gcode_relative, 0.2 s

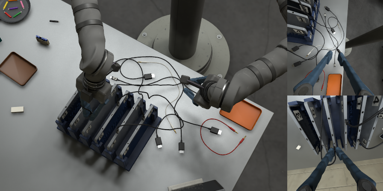R 767 -78 1033, 33 -6 -94, 16 99 0, 5. L 555 187 1006, -30 -43 -85, -95 20 24, 20. Camera 1143 287 2444, -33 -15 -93, -37 93 -2

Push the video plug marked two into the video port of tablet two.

T1 G91 G1 X0.0 Y0.0 Z0.0 A0.0 B0.0 C0.0 S0.0
